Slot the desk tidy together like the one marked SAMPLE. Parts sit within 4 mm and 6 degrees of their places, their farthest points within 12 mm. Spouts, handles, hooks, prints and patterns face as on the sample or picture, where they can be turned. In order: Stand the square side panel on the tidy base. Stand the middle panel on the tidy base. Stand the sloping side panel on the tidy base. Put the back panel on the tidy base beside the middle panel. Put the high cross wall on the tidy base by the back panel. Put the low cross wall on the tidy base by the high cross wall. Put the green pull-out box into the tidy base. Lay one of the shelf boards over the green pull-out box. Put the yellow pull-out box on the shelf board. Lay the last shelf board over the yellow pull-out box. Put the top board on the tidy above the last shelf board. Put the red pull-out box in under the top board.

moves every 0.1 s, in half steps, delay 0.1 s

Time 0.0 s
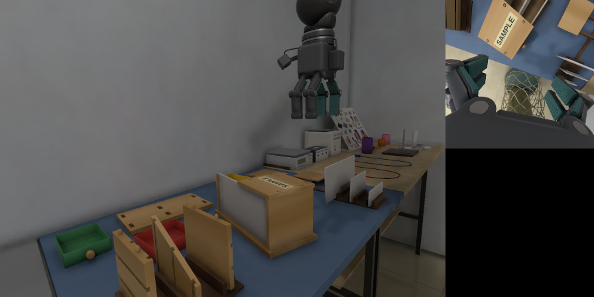C510 R551509383500600500570500572112e638370401

hold
B501500505
B504500519
R499500498 B508500536
R496502498 B511500550
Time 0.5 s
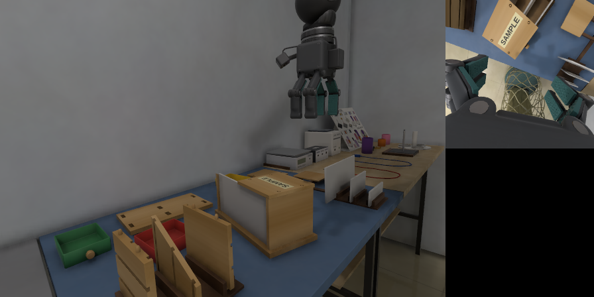C510 R547508377499600500566501575112e632370400

R496502498 B513501559
B514501563
B513501559
B511501550
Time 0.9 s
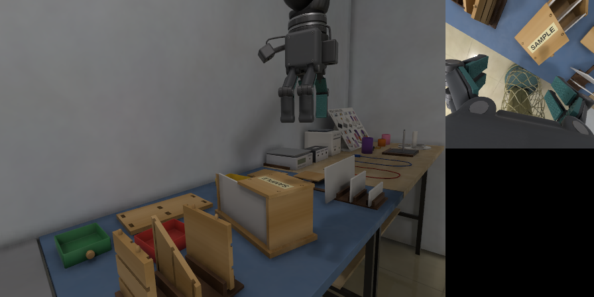C510 R535509356500600500551500586112e615370395

B508500537
B504500520
hold
R502498503
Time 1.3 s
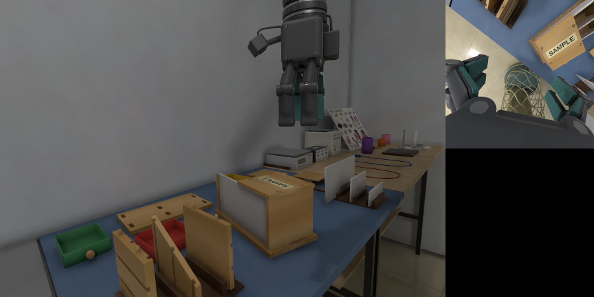C510 R532509348500600500544500590112e609370392

hold
hold
hold
hold
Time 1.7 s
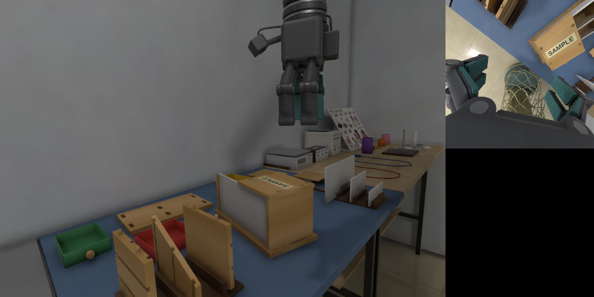C510 R532509348500600500544500590112e609370392

hold
hold
R497498499
R490492499500502500500
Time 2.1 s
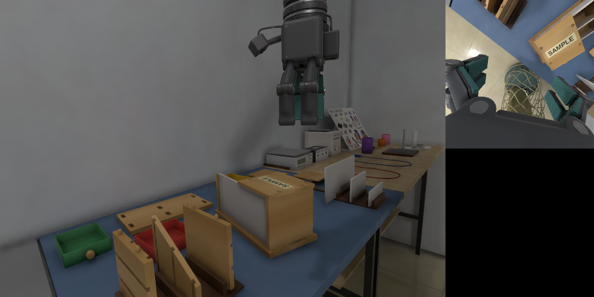C510 R532509348500600500544500590112e609370392

R483488499501506502460
R468502499502508503460e481512496
R455522497504510502460e458526502
R438542498504516502460e440540499
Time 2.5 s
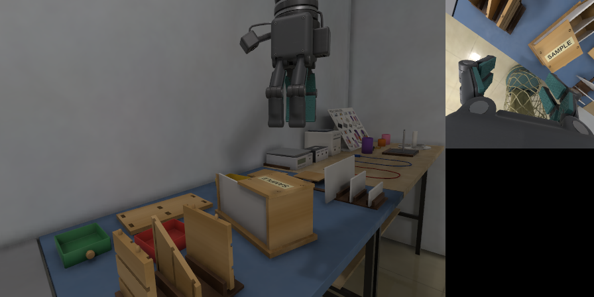C510 R526509348498600502550500587070e605372392

R424552498503520505474e429550495
R418554497504520507500e425558502
R418554497504520507500e422566516
R420556498504522507500e423570518
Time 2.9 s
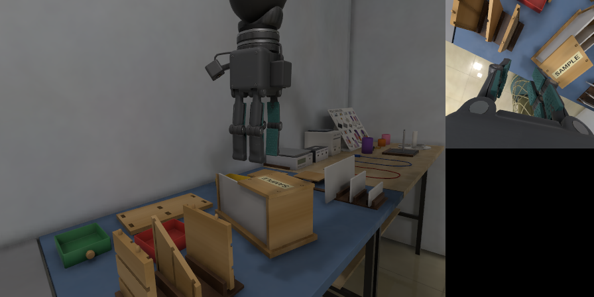C510 R508521347496600505562499578044e588385393

R420554498506520508500e430568511
R428550497506518508500e443562502
R445546496503514508500e453554502
R466538499501510504500e466542511
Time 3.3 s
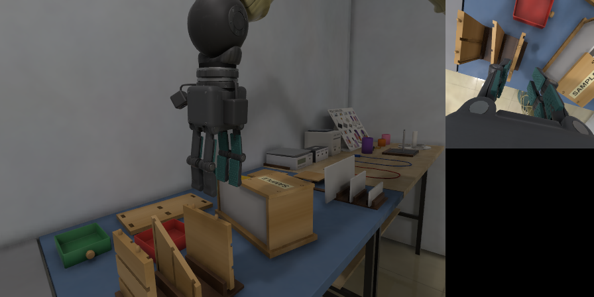C510 R493532347493599509572499569044e574400395

R484530501e478528507
R494518502e491512501
R500506500501500502500e499502498
hold
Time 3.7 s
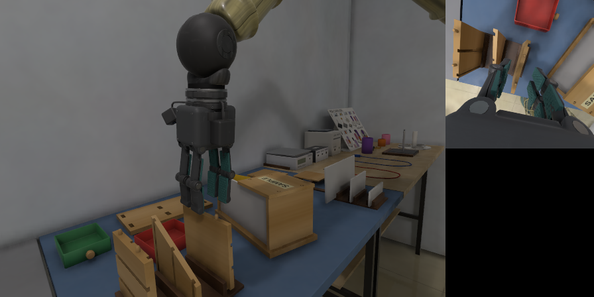C510 R490537347492599509574500567044e571404396

hold
hold
hold
hold
R498516501500500500490e489514512
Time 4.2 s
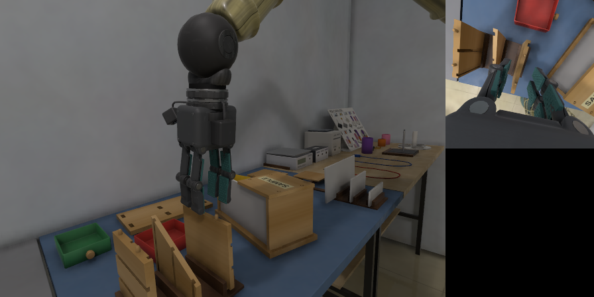C510 R491537347492599509574500567044e571404396

R498534501501500502482e478530522
R498548501e477534513
R498552501e476538511
R501544497e477538520
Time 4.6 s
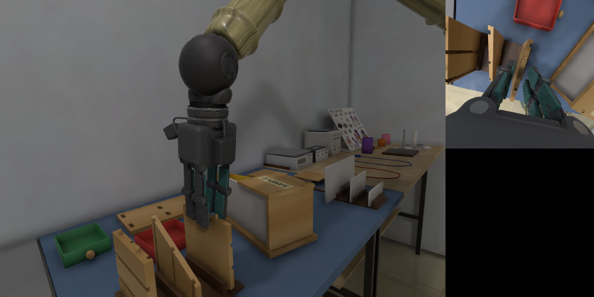C510 R490546347491599510574500567026e566411399

R500534500e483530514
R500518500
hold
R502498499
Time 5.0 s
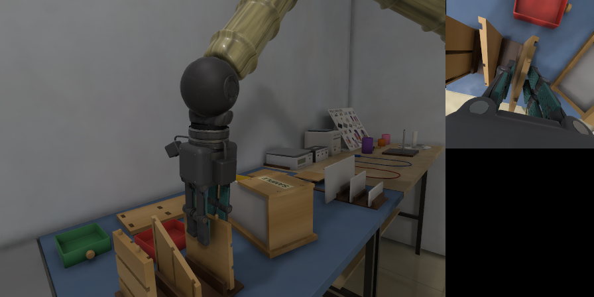C510 R490551347491599510574500567026e564415401

R501498502500500500473
hold
R500500500
hold
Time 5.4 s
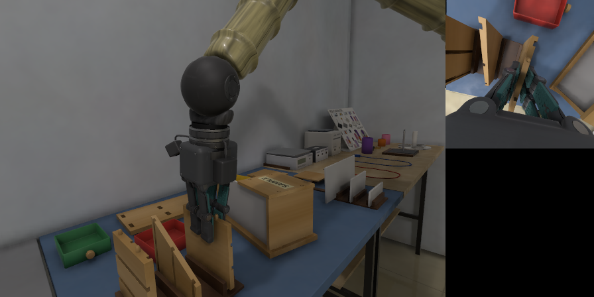C510 R490551347491599510574500567008e564415401

hold
hold
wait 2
R500478500
R500452500
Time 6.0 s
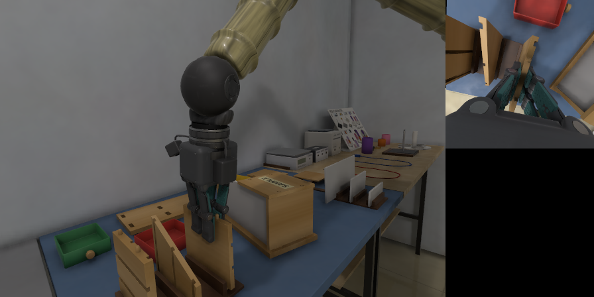C510 R490549347491599510574500567008e565414401

R500434500e521468517
R498430501e521470520
R489448509
R478470522
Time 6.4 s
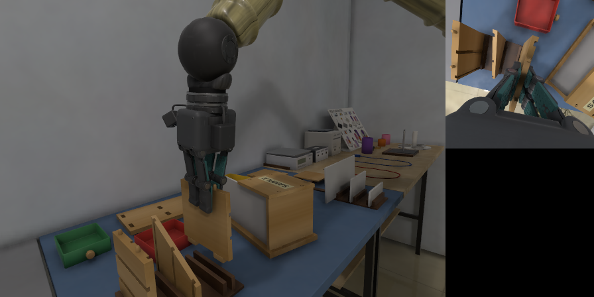C510 R489536348491599510574500567008e569408405

R461490538
R445504554500502500500e484530530
R432512564500504500500e478544536
R425512572500504500500e476548533
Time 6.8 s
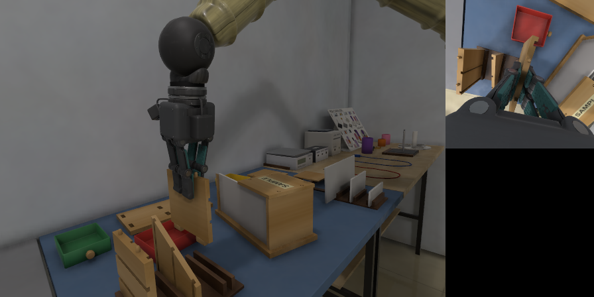C510 R478535359492599510575499566008e566414411

R422512574e477550530
R422512574501502502500e477552527
R420512575501504502500e477556523
R420512575501504502500e476558518
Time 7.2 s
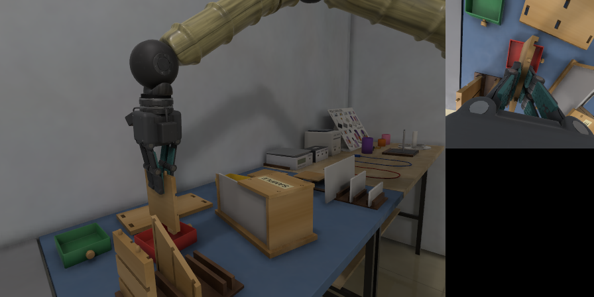C510 R463538374493599510576499565008e562423416

R420512575501504502500e476562514
R422512574e475566509
R422512574501502502500
R422512571501502502500
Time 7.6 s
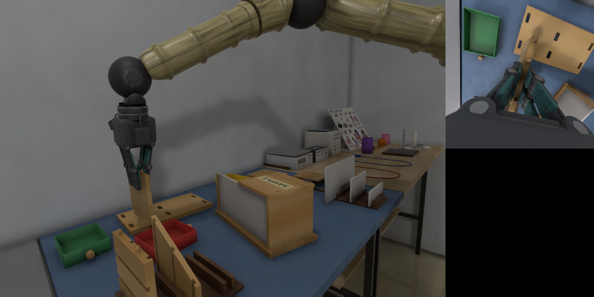C510 R446541391493599510578499563008e556437420

R433512562501502502500
R447512550501502502500
R465518531
R481526515
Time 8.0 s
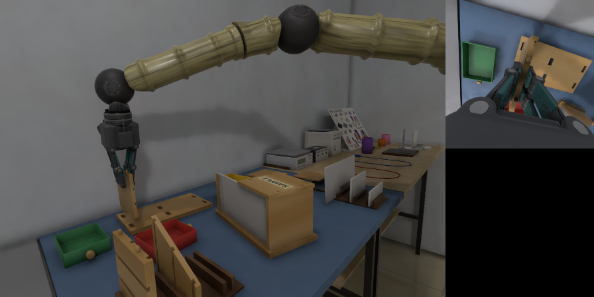C510 R432545404494599510579499561008e550457417

R493518504
R497504499
hold
hold
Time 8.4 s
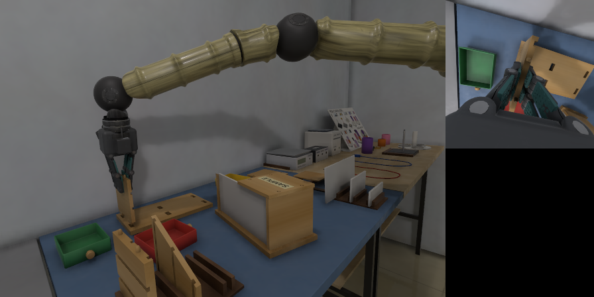C510 R431547405493599510579499562008e550459416

hold
hold
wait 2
R500506500499502503500
R501512502
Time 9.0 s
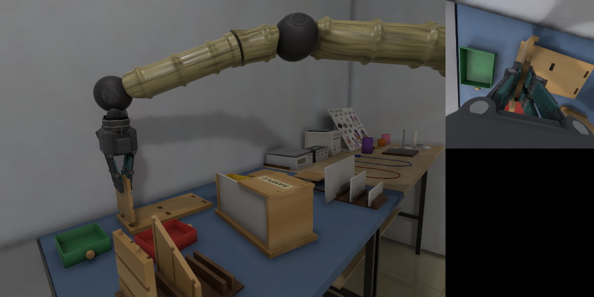C510 R430547405493599510579499561008e549459416

R501514502
R501514502e497514507
R500518500
R500526500
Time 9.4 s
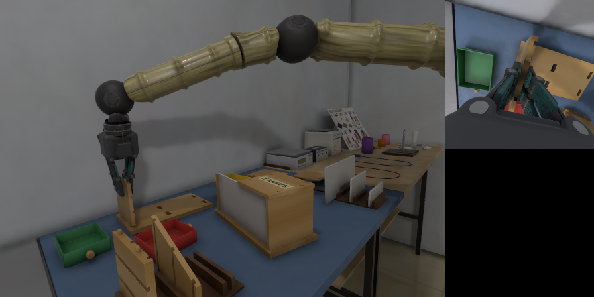C510 R431549405492599511579500561008e550460417

R502532499
R502536499
R500532500
hold
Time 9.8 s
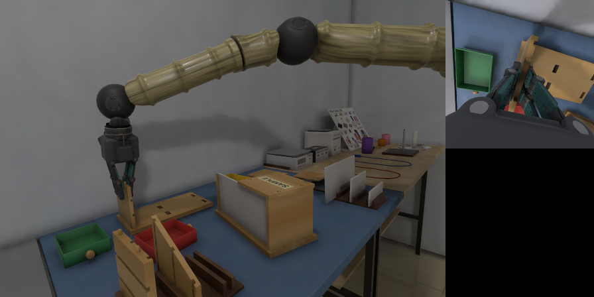C510 R431552405491599511579501561008e549461417

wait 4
R501526502
R501514502
R501504502499500498525
R500500500
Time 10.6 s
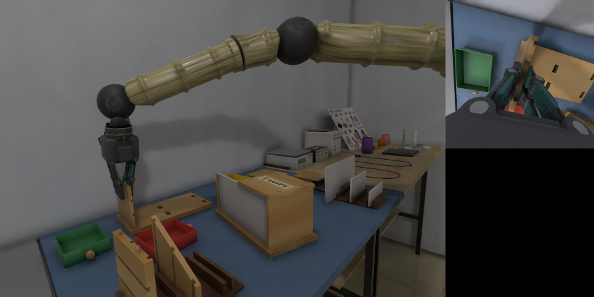C510 R431552405491599511579501561008e549461417

hold
hold
R502496499
R500482500
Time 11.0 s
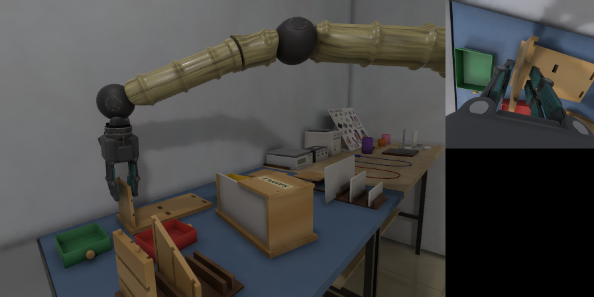C510 R431551405492599510579500561033e549461417

R500460500
R502442499
R503438498
R507452488
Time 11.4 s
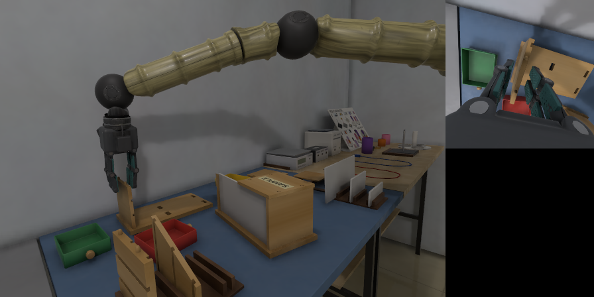C510 R431544405492599510579500561033e550456417

R511468473499500498515e506476501
R521484452
R529492435499498498500
R538494420499496498500
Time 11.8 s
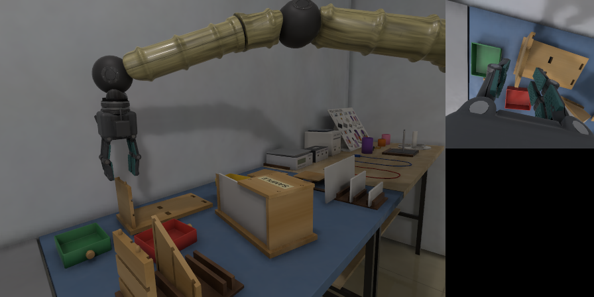C510 R434536397492599510579500561048e552447416

R541496410
R542496407498498497500e508468476
R542494407498496497500e506474477
R543496406498496497500
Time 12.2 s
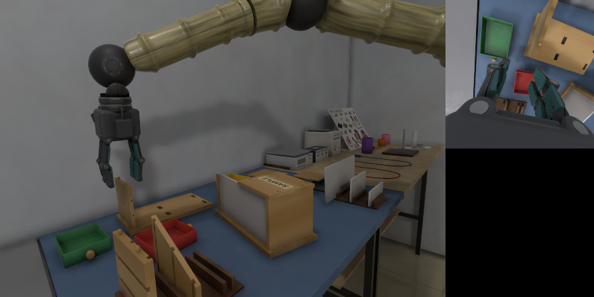C510 R443535378493599509578500563048e554439411

R543494406496498498500
R543496406496498498500
R542494407498496497500e504480463
R542496407e503486464
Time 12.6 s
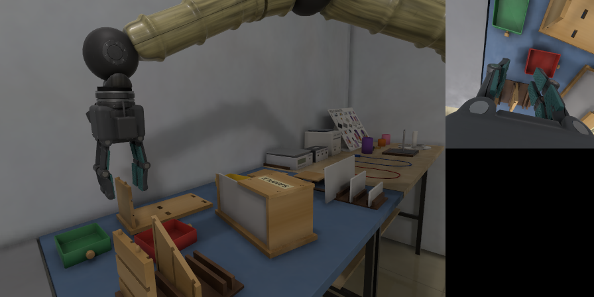C510 R452534357494600507576500565048e555432403

R542496407498498497500
R543496409
R540496413499496498500e498502479
R533496427497496499500e494512494
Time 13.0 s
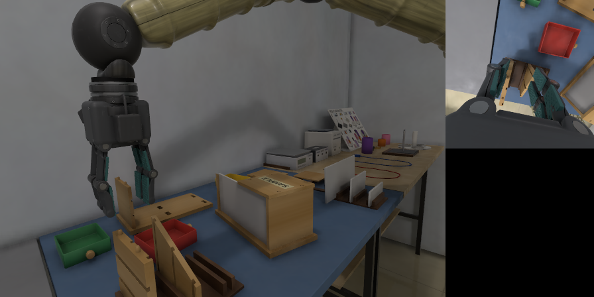C510 R460533339496600506575499566048e556429395

R525502447496498498500
R516514466
R509522477e492520498
R503516491e491520508
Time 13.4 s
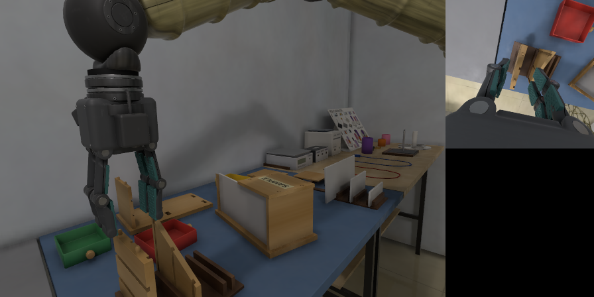C510 R466534326497600505574499567048e555431393

hold
hold
hold
hold
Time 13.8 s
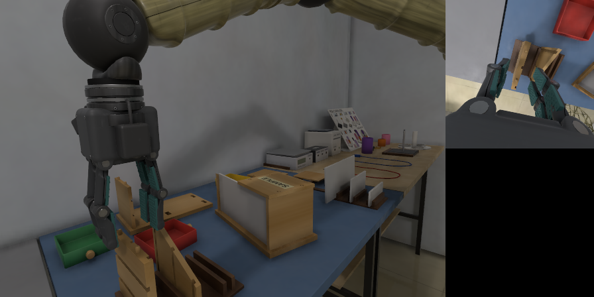C510 R467536325497600504574499567048e554434394

hold
hold
hold
R500500500
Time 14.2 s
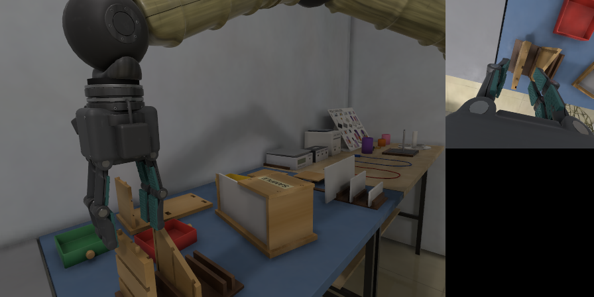C510 R467536325497600504574499567048e554434394

hold
R500502500500500500490
R500516500
R502534499500500500486
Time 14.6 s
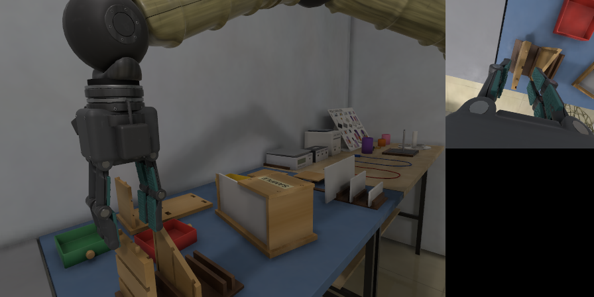C510 R467538325497600504574499567038e554434393

R502548499e486540514
R500554500e483550518
R498548501e489538509
R501534497e493524500
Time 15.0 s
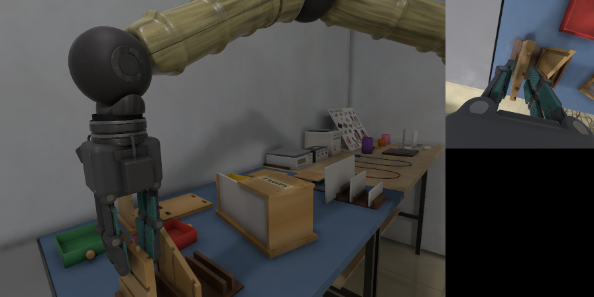C510 R466548326497600504574499567030e552441395

R503518498
hold
hold
R498498501501500502470
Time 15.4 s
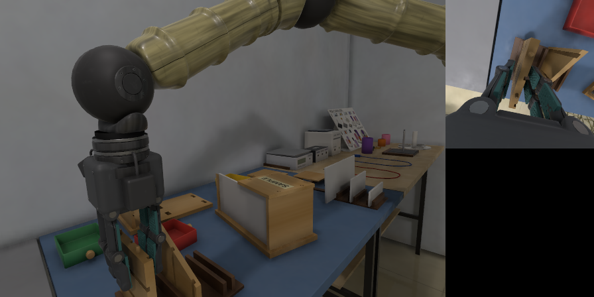C510 R467551325497600504574499567030e551444395

hold
hold
hold
hold
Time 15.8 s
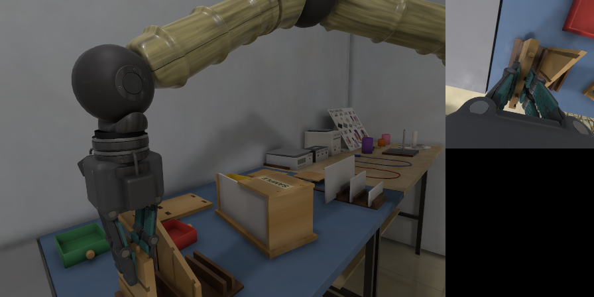C510 R467551325496600505574499567011e551444395

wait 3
R502478499
R502450499
R500420500e514460510
R500402500e516458513
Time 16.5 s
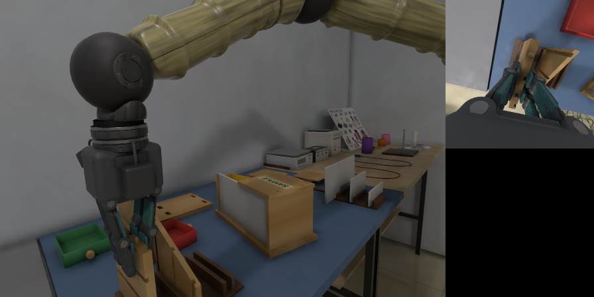C510 R467546325496600505574500567011e552441395

R499394503
R501396504
R498408511
R497426521e515472519
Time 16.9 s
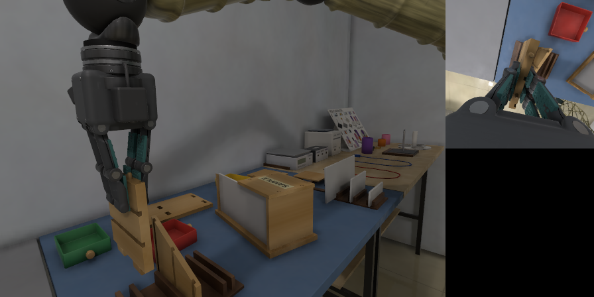C510 R467521326496600505574500567011e557427397

R492446539
R492466556499502498500
R490484572
R489498584500502500500e507498558
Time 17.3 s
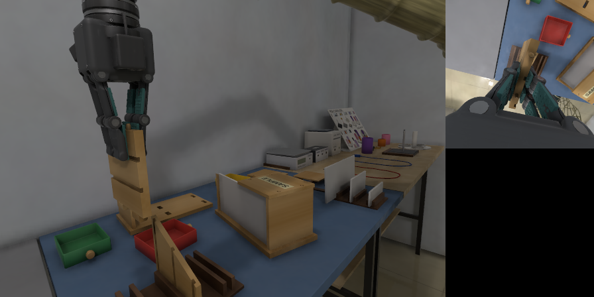C510 R465511336497600504575500567011e560424406

R485510597e506504563
R483518605500502500500e509508564
R485520607500504500500e509510564
R485518604e509512561
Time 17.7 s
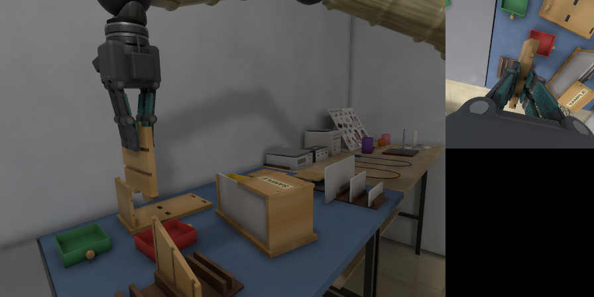C510 R462513355497600504575500566011e561425416

R485516607e510512558
R485518607503502501500e511516555
R483518605
R483520605500504500500
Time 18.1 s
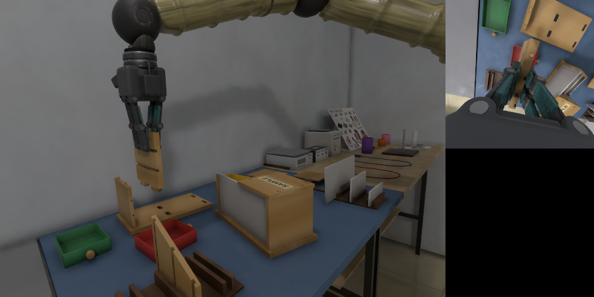C510 R459517378496600505577500564011e563428430

R483518605e510522551
R485520604500502500500e509526549
R487526595e506526542
R488532583501502502500e503526534
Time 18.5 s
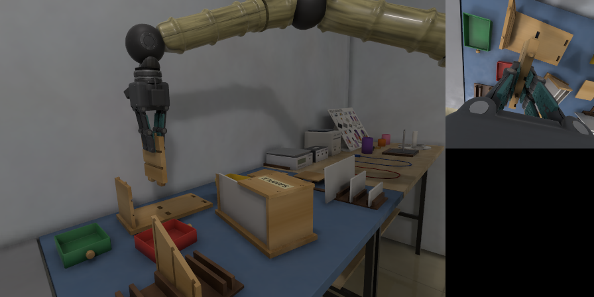C510 R455522402497600504578500563011e565433441

R490544564e499528524
R494556549502502499500e496536519
R495570532e492542513
R496580519e490542507
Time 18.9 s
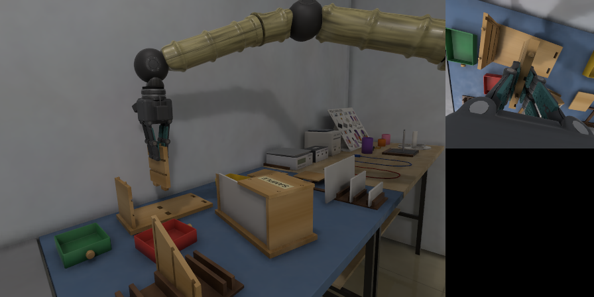C510 R453534418497600505579499562011e565443448

R498568508501500502500e491534504
R500546500
R502522499
hold
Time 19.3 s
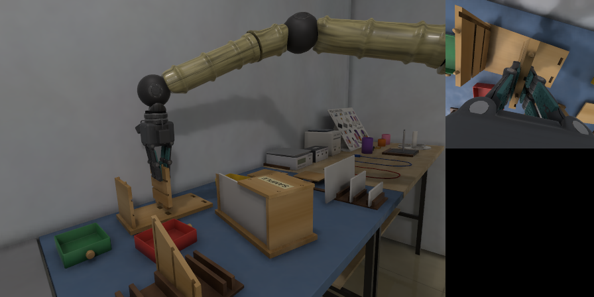C510 R453546420497600505579499562011e563448448

R500498500
hold
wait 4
R502506499
R502512499498502501500
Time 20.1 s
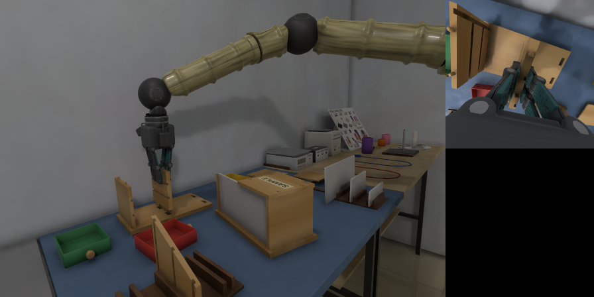C510 R453547420497600505579499562011e563448448

R501514497
R502512499
R502518499
R502526499
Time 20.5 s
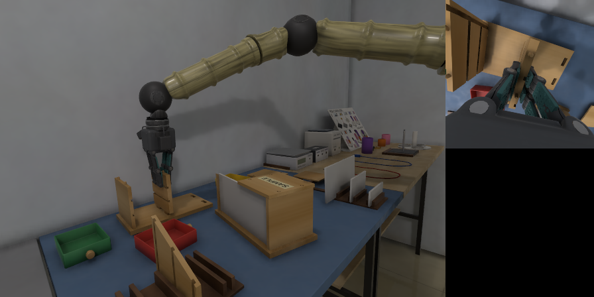C510 R453550420496600505579500561011e563449448

R499532498
R499534498
R502530499
hold
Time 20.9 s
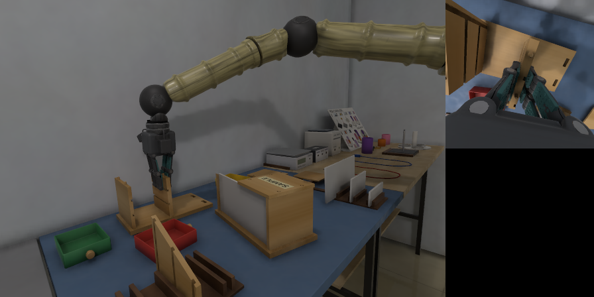C510 R453552420496600505579500561011e562450448

hold
hold
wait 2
R502526499
R502514499
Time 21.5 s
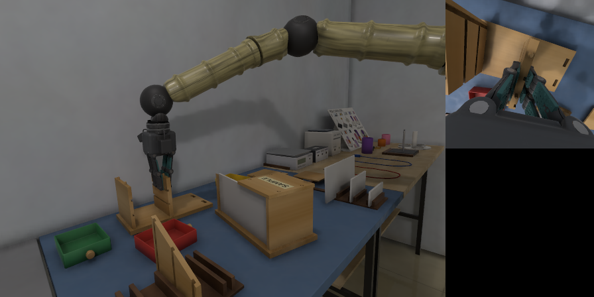C510 R453552420496600505579501561011e562450448

R502504499498498501524e504502509
R502500499e504502509
R501498502499500498500e503504505
hold
